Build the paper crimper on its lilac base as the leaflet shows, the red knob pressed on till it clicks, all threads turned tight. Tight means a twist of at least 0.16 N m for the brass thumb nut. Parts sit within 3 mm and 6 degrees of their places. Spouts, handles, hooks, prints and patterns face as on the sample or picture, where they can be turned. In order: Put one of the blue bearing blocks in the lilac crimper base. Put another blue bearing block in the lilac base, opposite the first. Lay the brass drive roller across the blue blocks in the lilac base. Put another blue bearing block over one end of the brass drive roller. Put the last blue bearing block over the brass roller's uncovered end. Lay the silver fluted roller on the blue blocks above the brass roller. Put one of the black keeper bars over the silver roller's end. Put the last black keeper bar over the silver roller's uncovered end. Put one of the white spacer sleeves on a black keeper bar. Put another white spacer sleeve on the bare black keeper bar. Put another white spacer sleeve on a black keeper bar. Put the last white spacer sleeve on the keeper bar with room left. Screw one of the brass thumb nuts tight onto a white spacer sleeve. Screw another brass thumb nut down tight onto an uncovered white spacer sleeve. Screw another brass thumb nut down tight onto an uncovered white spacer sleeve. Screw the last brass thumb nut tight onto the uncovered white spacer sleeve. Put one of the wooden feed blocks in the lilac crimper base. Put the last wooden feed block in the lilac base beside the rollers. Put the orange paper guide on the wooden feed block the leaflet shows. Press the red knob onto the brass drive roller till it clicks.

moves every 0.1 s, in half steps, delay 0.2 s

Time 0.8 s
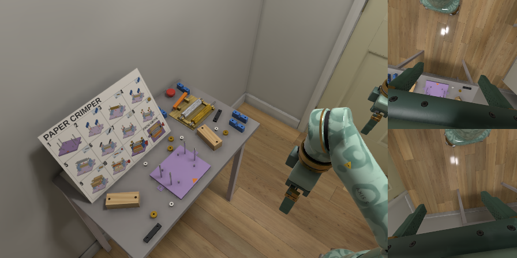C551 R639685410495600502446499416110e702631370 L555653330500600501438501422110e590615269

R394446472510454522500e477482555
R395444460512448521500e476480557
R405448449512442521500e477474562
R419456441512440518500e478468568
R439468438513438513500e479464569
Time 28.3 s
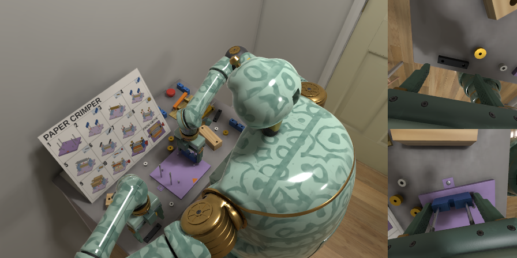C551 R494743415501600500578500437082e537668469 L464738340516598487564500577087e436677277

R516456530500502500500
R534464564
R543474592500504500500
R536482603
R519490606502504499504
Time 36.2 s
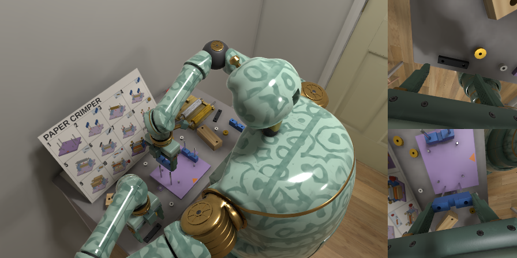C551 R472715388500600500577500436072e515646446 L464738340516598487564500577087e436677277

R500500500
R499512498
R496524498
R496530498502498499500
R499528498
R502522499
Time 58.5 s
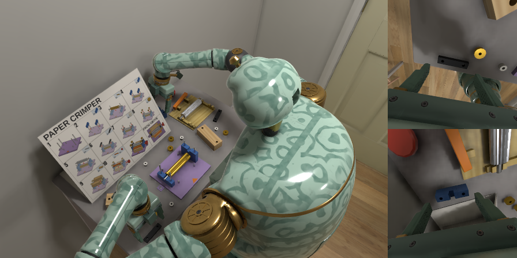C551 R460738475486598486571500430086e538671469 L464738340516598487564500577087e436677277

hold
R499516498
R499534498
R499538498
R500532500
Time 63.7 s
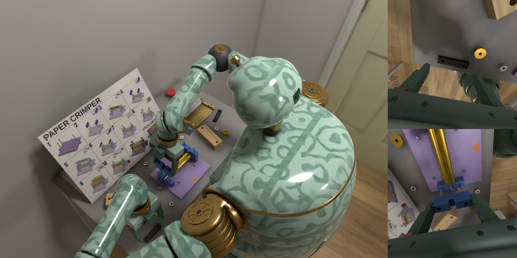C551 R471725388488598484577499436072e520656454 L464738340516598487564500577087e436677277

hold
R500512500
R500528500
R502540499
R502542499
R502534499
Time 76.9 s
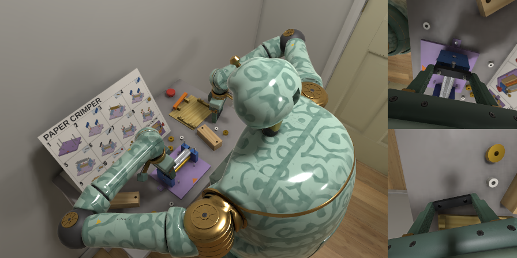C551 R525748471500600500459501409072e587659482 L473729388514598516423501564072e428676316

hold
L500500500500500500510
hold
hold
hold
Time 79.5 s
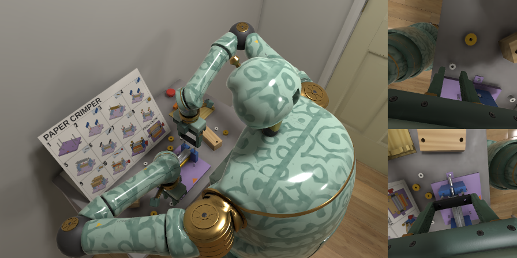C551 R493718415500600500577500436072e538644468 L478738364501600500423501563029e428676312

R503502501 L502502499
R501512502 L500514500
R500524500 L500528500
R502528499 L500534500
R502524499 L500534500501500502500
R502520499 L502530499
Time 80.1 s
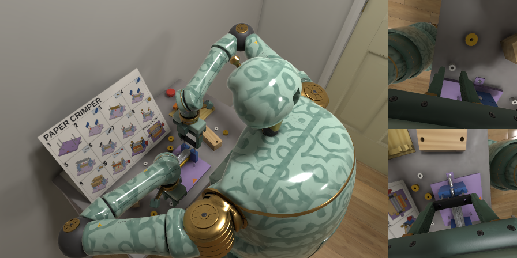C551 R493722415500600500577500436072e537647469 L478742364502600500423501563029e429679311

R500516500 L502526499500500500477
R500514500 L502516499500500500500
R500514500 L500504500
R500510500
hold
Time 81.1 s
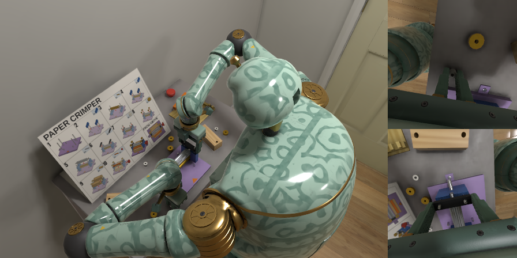C551 R493729415500600500577500436072e536651469 L479748364501600500423501564014e430682311

hold
R500500500
R500500500500498500510
hold
R500498500500500500500
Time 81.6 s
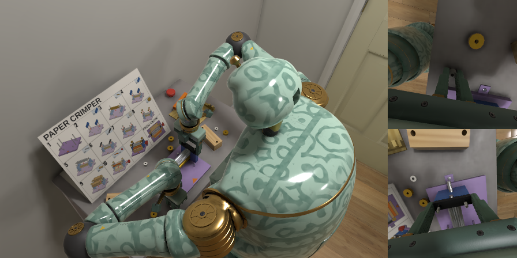C551 R493731415500600500577500436074e536653469 L479748364501600500423501564014e430682311

hold
R501496502 L500500500
R504480502 L500484500
R510466510 L499462503
R529478536 L499436513
R550504563 L501420526
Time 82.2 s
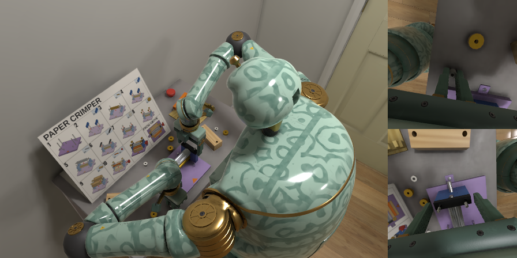C551 R494729415500600500577500436082e537650469 L479746365501600500423501564014e429680312

R563524578 L500412539
R565530582500500500460 L500414546
R562530581500500500460 L498428554
R563528578500500500460 L498444562
R559528576502500499477 L498466554
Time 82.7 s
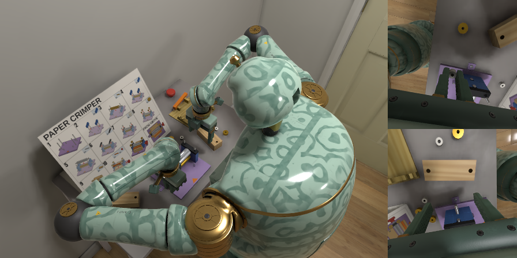C551 R507731433500600500577500436068e561654480 L478725373501600500423501564014e427664323

R557526570 L498482540e506496530
R544520555 L499494520
R529512536
R514506517
hold
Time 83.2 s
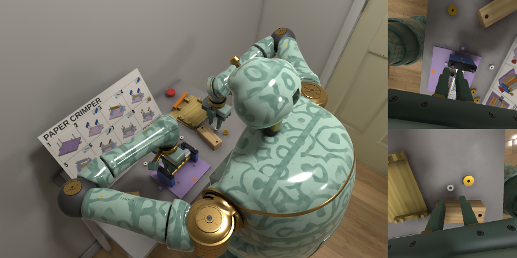C551 R521738450500600500577500437030e582659483 L478719384501600500423501564014e429661330

R500498500
R500498500
hold
hold
R500514500 L500512500
R500530500 L500526500
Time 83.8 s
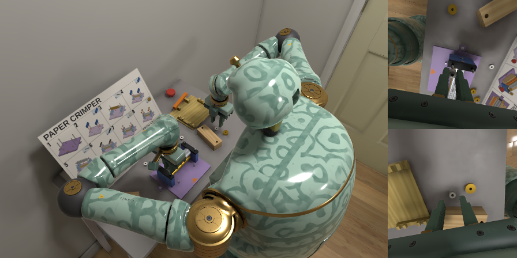C551 R522738452500600500577500436030e583659483 L478719383501600500423501564014e429661330

R502538499 L500530500
R502536499 L500524500
R502530499 L502518499
R502524499500500500477 L500516500
R502514499 L500518500
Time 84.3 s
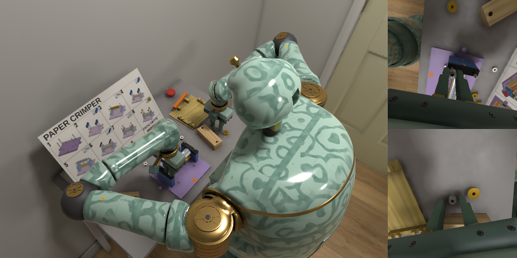C551 R522747452500600500577500437030e581663482 L478725384501600500423501564014e429666330

L500516500
L500510500
hold
hold
L500500500500500500510
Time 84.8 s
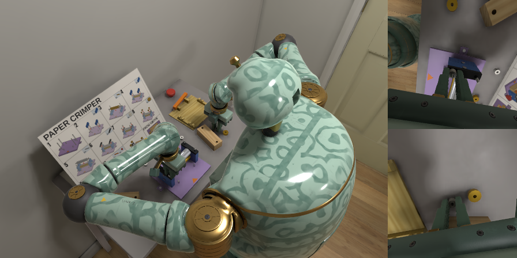C551 R522748451501600500577500437014e581664482 L478729384501600500423501564014e429668329

hold
hold
hold
R500492500 L500488500
R500474500 L498470501
R493450490 L485458513
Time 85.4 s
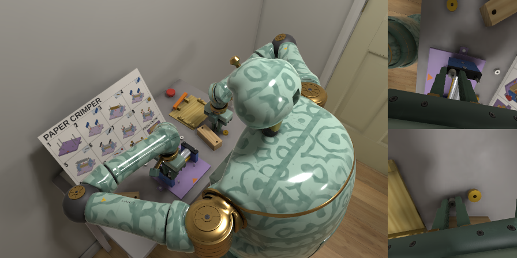C551 R522748451501600500577500437014e581664482 L477728384501600500423501564024e429668329

R484436470 L462458533
R470438448 L440474550
R458450432 L429494560
R454458422 L429518560500500500505e508528516
R454460418 L434542557
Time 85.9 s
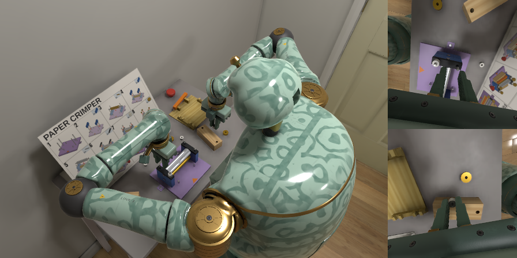C551 R517734442500600501577500436014e572657482 L467721393501600500423501564024e429663331

R454460418 L445560547
R452462419 L455568537
R454462422 L467562530
R460464426 L476548521
R466468439 L487528513
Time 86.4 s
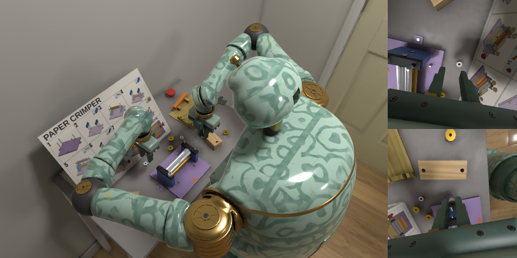C551 R504724421501600501577500436014e547648475 L453735405501600499423502564029e432674336

R474478455 L496512505
R484486472
hold
hold
hold
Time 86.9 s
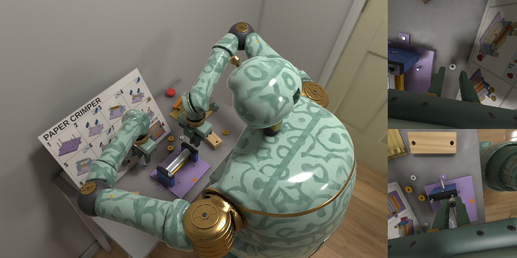C551 R498719411500600500577500436014e537644468 L451738407501600500423501564029e433677337

R502500499
R502502499 L500502500
R502514499 L500514500
R502524499498500501500 L501526502
R500526500 L501534502
R500524500 L500536500
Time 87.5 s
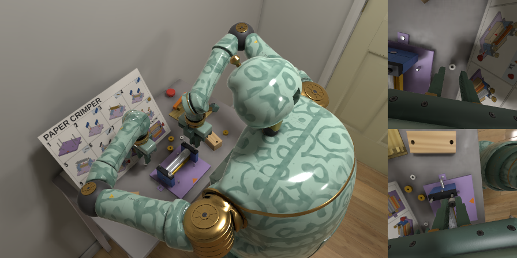C551 R498721411500600500577500436014e537646468 L451740407501600500423501564029e434678337

R502520499 L502532499
R502518499 L502524499500500500478
R502518499 L502512499
R500516500 L500504500
hold
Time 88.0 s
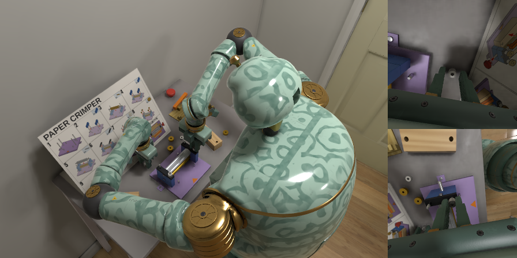C551 R498726411500600500577500436014e536649469 L451748407501600500423501563015e435682337

hold
R501502502
R501494502
R501492502
R500496500
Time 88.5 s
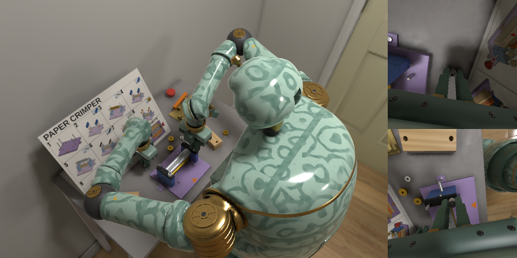C551 R498727411500600500577500436014e537650469 L452748407501600500423501563014e435683337

R500510500
R500518500
R500514500
hold
hold
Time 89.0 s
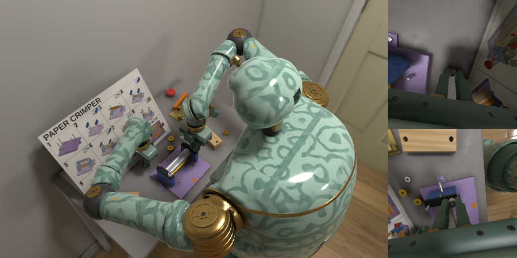C551 R498727411500600500577500436014e537650469 L452748407501600500423501564014e435683337

R500502500
R499494498
R499492498
R499498498
R500510500
R500518500
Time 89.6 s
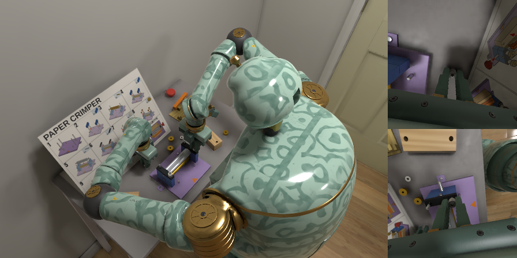C551 R498726411500600500577500436014e536649468 L452748407501600500423501563014e435683337

R500516500
hold
hold
R500502500498500501500
R500492500
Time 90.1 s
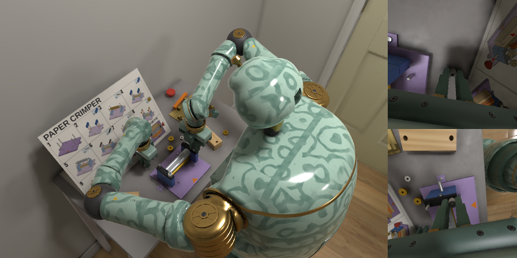C551 R498727411499600500577500437014e536650468 L452748407501600500423501564014e435683337

hold
R502498499
R502512499
R500518500
R500514500
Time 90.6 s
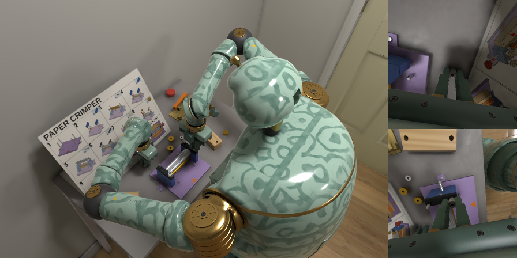C551 R498726411499600499577500437014e537650469 L452748407501600500423501563014e435683337

hold
R500514500 L500504500500500500500
hold
R500512500
R500502500
R501492502
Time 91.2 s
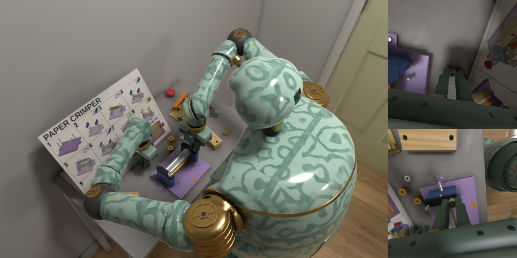C551 R498727411499600499577501437014e537650469 L452748407501600500423501564014e435683337

hold
R501498502
R500512500
R500520500
hold
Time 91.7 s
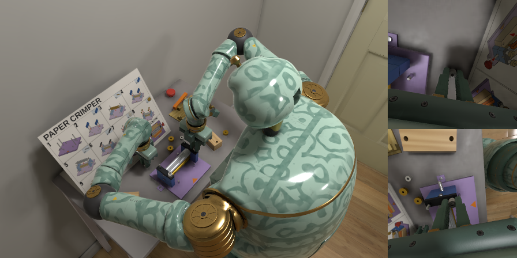C551 R498727411499600499577500437014e537650469 L452748407501600500423501564014e435683337

R502514499
hold
hold
R502502499
R501492497497500499500
hold
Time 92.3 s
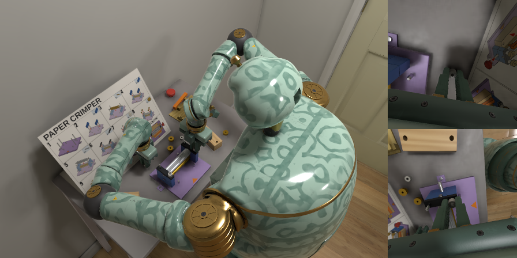C551 R498727411498600499577501437013e537650469 L452748407501600500423501564014e435683337

R500498500
R500510500
R500518500
R500514500
hold
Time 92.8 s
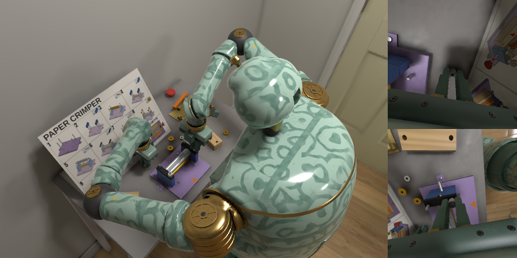C551 R498727411499600498577500437013e537650469 L452748407501600500423501564014e435683337

hold
R500502500
R498492501
hold
R500498500
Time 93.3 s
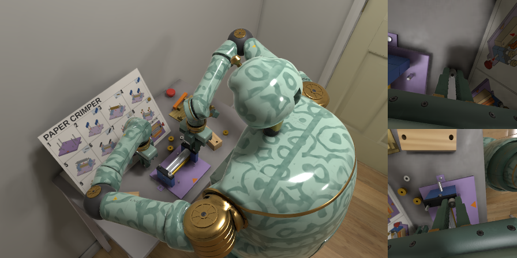C551 R498727411499600498577500437013e537650469 L452748407501600500423501564014e435683337

R500512500
R500518500
R500514500
hold
hold
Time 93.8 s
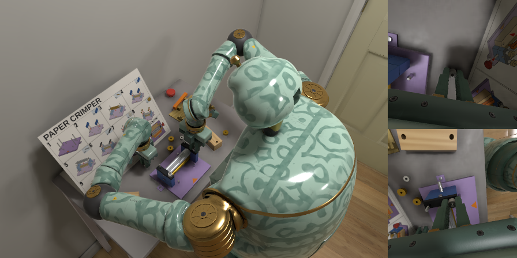C551 R498729411499600498577500437013e537652469 L452748407501600500423501564014e435683337

hold
R500500500500500500511
hold
hold
hold
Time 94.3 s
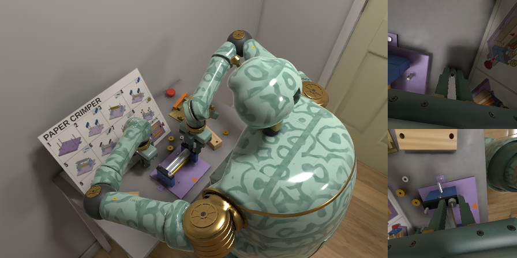C551 R498729411499600498577500437024e537652469 L452748407501600500423501564014e435683337

R500486500 L500492500
R498464501 L500470500
R490454521 L503440498
R477462552 L509416492
R466490578502500499500 L521408481
R460526590 L537414465
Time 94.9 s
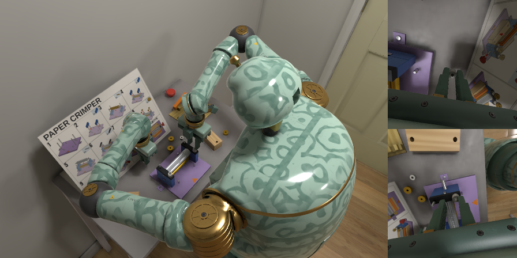C551 R496722416499600498577500437024e541647471 L452737407501600501423500564014e433676337

R462554583502500499505 L553430450
R467570573 L562448441
R474566558504502499500 L558464446
R481552544 L545476460
R489532527503500501500 L526486475
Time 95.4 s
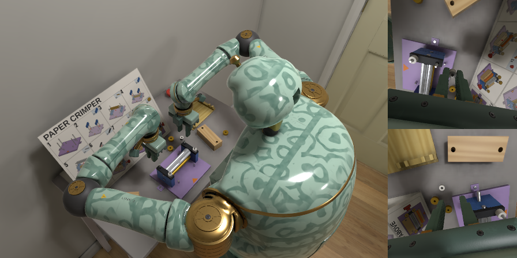C551 R487734436500600499577499436029e545657474 L464721395500600501423500564014e429664331

L513494487
hold
R499500498
hold
hold
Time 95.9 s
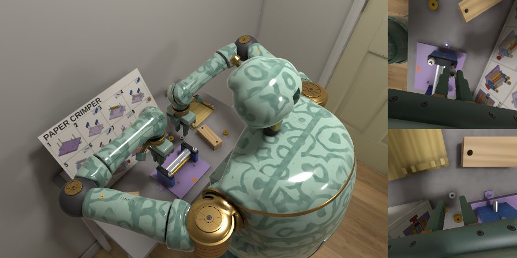C551 R485738440500600500577500436029e544660474 L468719391501600500423501564014e429662330

hold
R502514499 L503512501
R502530499 L501526502
R502538499 L500530500
R500534500 L500524500
R502530499 L502520499
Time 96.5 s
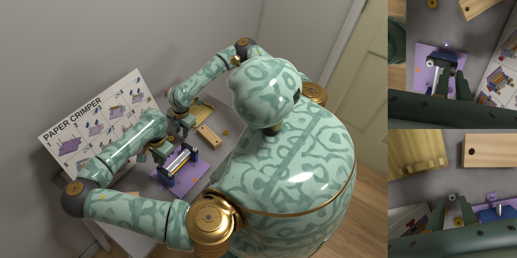C551 R485743440500600500577500436029e544663473 L468723392501600499423501564014e429665330

R502524499500500500477 L502518499
R500514500 L500516500
R500504500 L500516500
hold
hold
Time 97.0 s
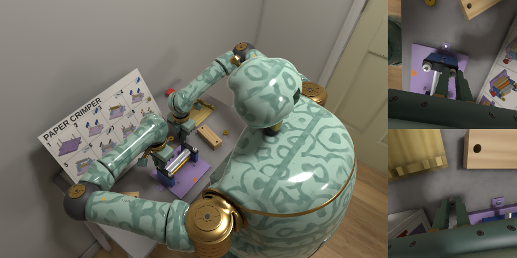C551 R485748439500600500577500436014e543667473 L468728392501600500423501564014e430668330

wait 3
L500500500500500500510
hold
hold
L502500499
R502492499 L502486499e499498498
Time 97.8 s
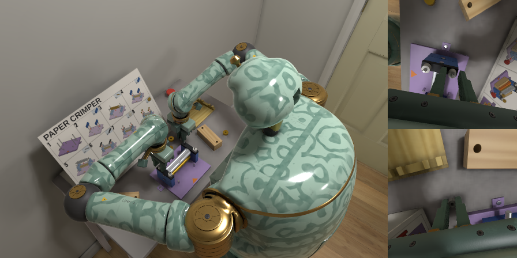C551 R485748439500600500577500436014e543667473 L468729392501600500423501564024e430668330

R502472499 L501462497
R503446491 L499454484500484500500
R509426474 L496470459500458500500
R515418461 L495492438500438500500
R518416452 L492510431500430500500
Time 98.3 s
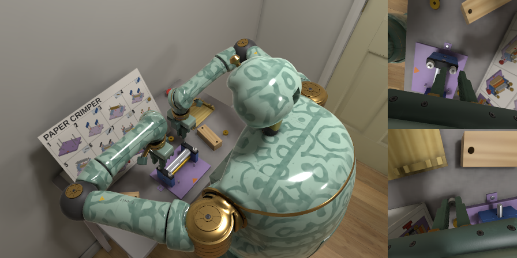C551 R486739437500600500577500436014e544661474 L468722388501600500415501553024e428663327

R517422443 L492522428500428500500
R512434436 L492526428500426500500
R505452439 L491526426499426498513
R500472450 L491526426499426498500
R498488468 L493528430500428500500
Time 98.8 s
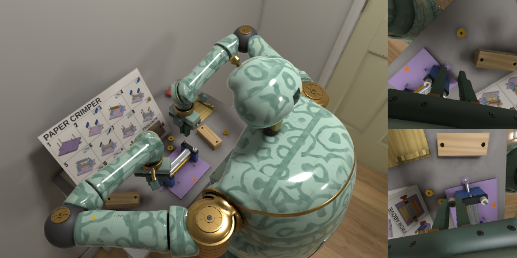C551 R489721423500600501577500436014e540647471 L465727370501600500400501490025e426661309

R500496486 L494532434500432500500
L496538447500446500500
L497542471497470499500
L500536490
L500518500
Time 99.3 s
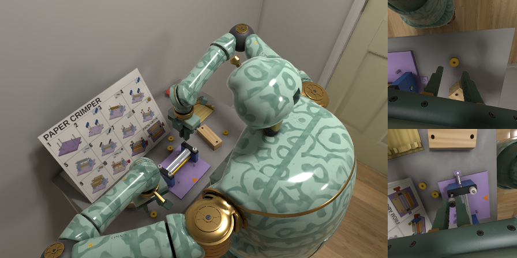C551 R489719419500600500577500436014e537646469 L464736355501600500418501442037e428665293

hold
hold
hold
hold
R500512500
R500526500498500501500
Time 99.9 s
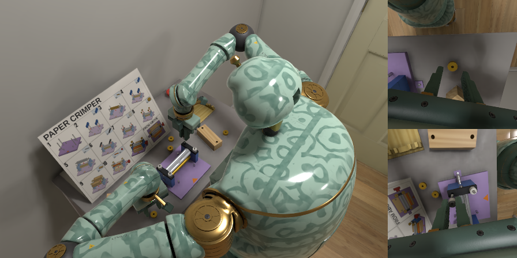C551 R489719419500600500577500436014e537646469 L464738355501600500419501442037e428667294

R502528499
R502522499
R499520498
R499518498
R500516500
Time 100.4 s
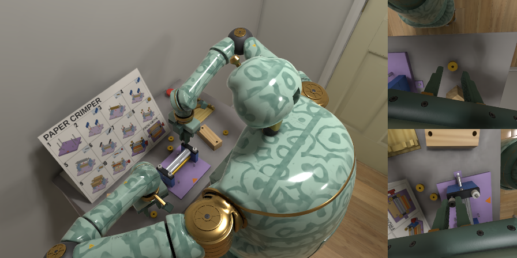C551 R489726419500600499577500436014e537650469 L464738355501600500418501442037e428667294

R503516501
hold
hold
hold
hold
R503504501
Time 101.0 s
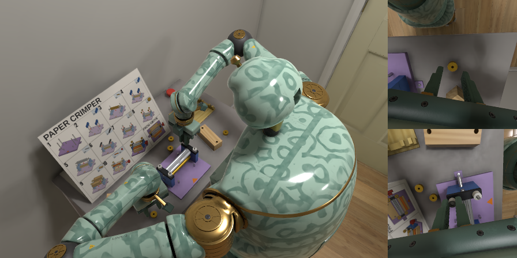C551 R488727419499600500577500436014e537651469 L464738355501600500418501442037e428667294

R503494501
hold
R500496500
R500510500
R500518500
R502514499
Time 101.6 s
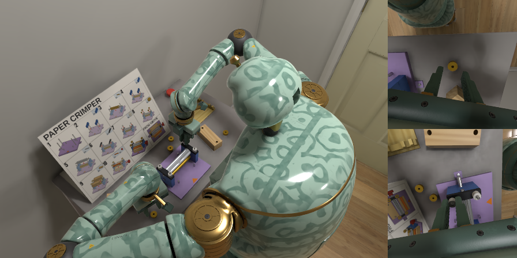C551 R489726419500600500577500436014e537651469 L464738355501600500418501442037e428667294

hold
hold
hold
R500500500500500500511
hold
